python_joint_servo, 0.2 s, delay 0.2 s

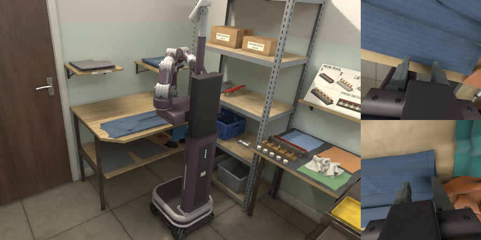R joints -4 44 13 104 1 19 2, 445 -165 876, 0 1 -100, 1 -100 -1, 43. L joints -48 33 23 112 -3 11 57, 281 -50 880, 1 1 -100, 11 -99 -1, 46. Torso joints 750. Base. Camera -1263 1121 1744, 70 -57 -43, -61 -79 6
right.servo_j([-0.061, 0.768, 0.229, 1.809, 0.014, 0.335, 0.038])
right.gripper.move(0.043)
left.servo_j([-0.833, 0.584, 0.410, 1.960, -0.054, 0.189, 0.997])
left.gripper.move(0.046)
torso.move(0.750)
base.move(0.000, 0.000, 0.000)

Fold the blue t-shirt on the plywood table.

right.servo_j([-0.053, 0.806, 0.209, 1.748, 0.010, 0.376, 0.033])
left.servo_j([-0.964, 0.697, 0.340, 1.773, -0.014, 0.327, 1.018])
left.gripper.move(0.042)
base.move(0.000, 0.000, 0.001)
